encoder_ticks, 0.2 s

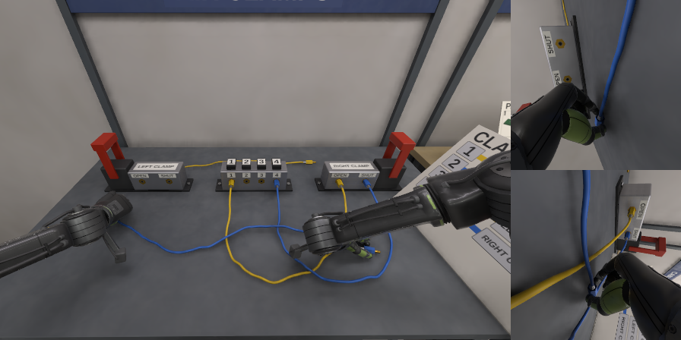R joints 98 29 -131 110 51 -101 83, 447 -293 13, -21 -74 -64, 97 -24 -5, 10, tips 15 31 124, 15 67 126, 6 44 74, -10 40 66, -21 39 59. L joints 61 67 -82 101 14 -52 19, 558 438 13, 33 70 -64, -88 46 6, 9, tips 15 -30 125, 15 -65 126, 6 -43 74, -10 -40 66, -21 -39 59. Torso joints 369. Base. Head 0 37. Camera 109 1 531, 79 0 -61, 0 -100 0
3165,2376,556,3294,2626,900,2997,10,15,31,124,15,67,126,6,44,74,-10,40,66,-21,39,59,2740,2812,1121,3198,2213,1458,2259,9,15,-30,125,15,-65,126,6,-43,74,-10,-40,66,-21,-39,59,369,0,0,2048,2047,2472

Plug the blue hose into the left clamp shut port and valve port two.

3163,2377,555,3294,2628,903,2996,3,15,34,124,16,59,125,6,44,75,-10,40,67,-21,38,59,2740,2811,1118,3195,2218,1457,2256,0,15,-35,125,16,-55,125,6,-43,74,-10,-40,66,-21,-39,59,369,0,0,2048,2047,2472
